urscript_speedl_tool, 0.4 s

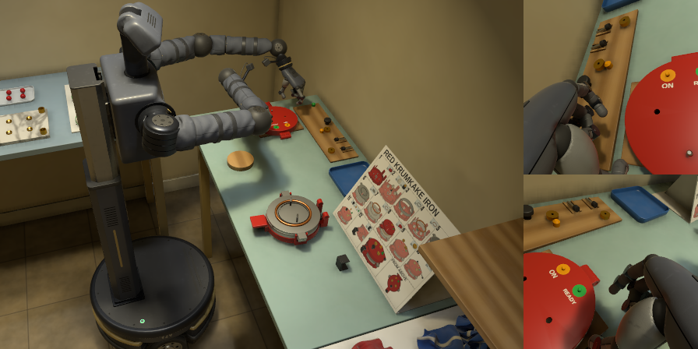R 48 1216 1715, 21 94 26, 78 -1 -62, 36, tips 15 12 124, 15 82 126, 6 43 74, -10 40 66, -21 39 60. L 165 1228 1866, -6 99 -9, -79 0 62, 36, tips 15 -12 112, 15 -82 113, 7 -43 74, -10 -40 66, -21 -39 59. Base. Camera 1295, 2 66 75, 100 -4 0

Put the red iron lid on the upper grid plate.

speedl(in_tool([0.005, -0.010, 0.004, 0.00, 0.00, 0.02]), a=5) # right
rq_move(160) # right
set_thumb([0.000, 0.000, 0.000]) # right
set_index([0.000, 0.000, 0.000]) # right
set_middle([0.000, 0.000, 0.000]) # right
set_ring([0.000, 0.000, 0.000]) # right
set_little([0.000, 0.000, 0.000]) # right
speedl(in_tool([-0.004, 0.000, 0.003, 0.00, 0.01, 0.04]), a=5) # left
rq_move(158) # left
set_thumb([0.000, 0.000, 0.000]) # left
set_index([0.000, 0.000, 0.000]) # left
set_middle([0.000, 0.000, 0.000]) # left
set_ring([0.000, 0.000, 0.000]) # left
set_little([0.000, 0.000, 0.000]) # left
set_base([0.000, 0.000, 0.000])
